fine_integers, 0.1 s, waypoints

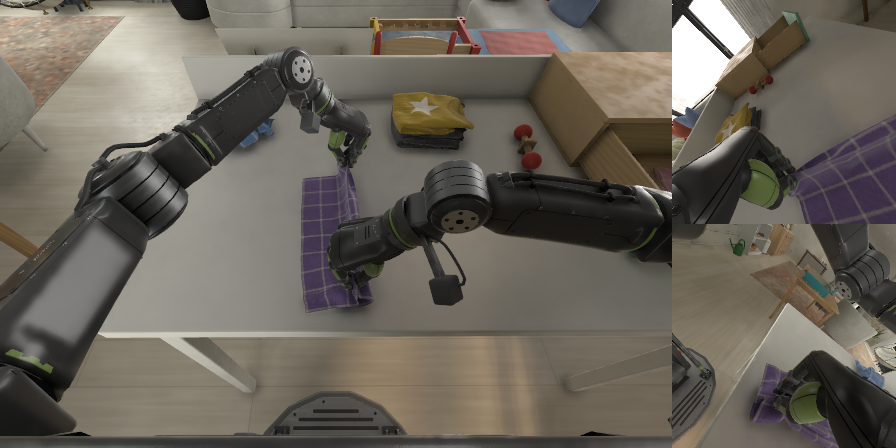R 318 -27 915, 1 1 -100, 4 100 1, 0, tips 16 39 125, 22 52 126, 4 47 125, -13 47 122, -27 49 109. L 596 -29 916, 1 0 -100, -19 98 0, 0, tips 17 -34 123, 22 -48 125, 4 -44 124, -12 -47 122, -27 -49 110. Base. Head 0 54. Camera 97 -1 1376, 59 0 -81, 0 -100 0
31802,-2720,91486,682,31352,204,0,1575,3918,12469,2177,5203,12619,400,4699,12538,-1287,4725,12188,-2723,4901,10909,59564,-2944,91581,-3049,31203,66,0,1734,-3409,12315,2158,-4779,12485,381,-4416,12404,-1215,-4722,12157,-2722,-4893,10953,0,0,0,-5,9415

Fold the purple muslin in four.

31812,-5035,89284,327,31436,62,0,2146,8440,9642,1787,2391,11163,590,3442,11723,-1286,4815,12115,-2714,4897,10909,59515,-5321,89357,-2550,31318,-130,0,2157,-7461,10027,1757,-2366,11136,501,-3443,11840,-1215,-4716,12157,-2801,-4977,10948,56,-21,-4,87,9345
